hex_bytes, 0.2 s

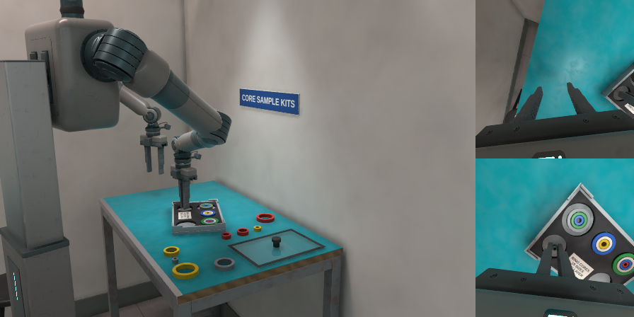R -226 577 1668, 0 100 0, 66 0 -75, 13. L -388 484 1890, 0 100 0, 84 0 -55, 64. Camera 612, 0 22 98, 100 1 0

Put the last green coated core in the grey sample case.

8047FC7FF800800800FF38008008008008008007F9
